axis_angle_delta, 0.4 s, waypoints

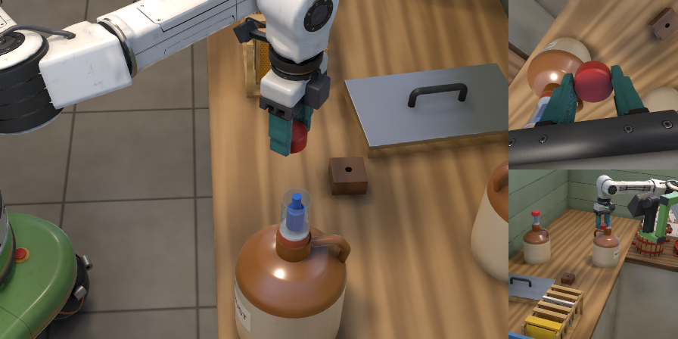R 841 100 290, 0 0 -100, 0 100 0, 45. Camera 1237 -639 1115, -36 58 -73, 84 54 1

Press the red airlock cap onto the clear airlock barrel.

position: 4.8 -6.9 5.0; rotation: -0.73 -0.46 -0.50 0.2; gripper: 3.5
